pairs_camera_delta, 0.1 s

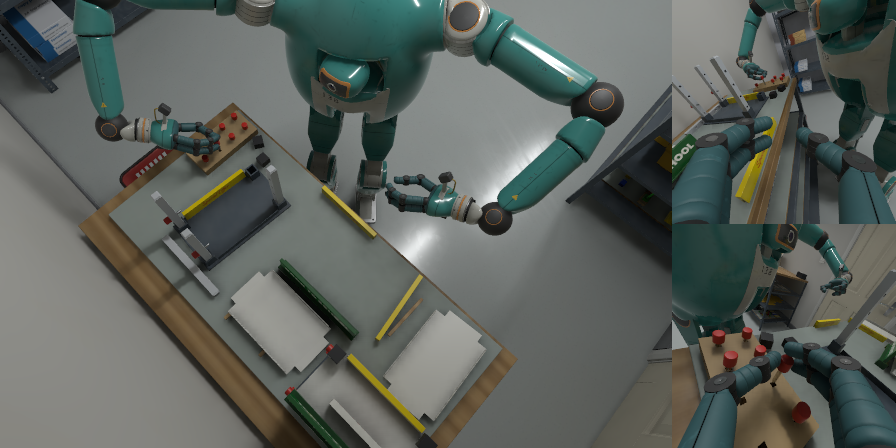R -308 -213 1142, 96 8 28, 13 73 -67, 5, tips 0 -11 144, 12 8 144, -12 14 147. L 140 -89 1064, -85 -33 40, 52 -60 61, 25, tips 0 22 145, 12 -21 147, -12 -21 146. Base. Camera 1092, 1 -34 -94

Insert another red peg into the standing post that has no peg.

R: position x=+15 y=-28 z=-33 rotation rx=-0.5 ry=+5.0 rz=-2.3 grip=-5 thumb thumb_x=+0 thumb_y=+8 thumb_z=-3 index index_x=+0 index_y=-2 index_z=+0 middle middle_x=+0 middle_y=-11 middle_z=-4 | L: position x=+0 y=+0 z=+0 grip=+1 thumb thumb_x=+0 thumb_y=+0 thumb_z=+0 index index_x=+0 index_y=+0 index_z=+0 middle middle_x=+0 middle_y=+0 middle_z=+0 | base forward=+0 left=+0 turn_left=+0.0
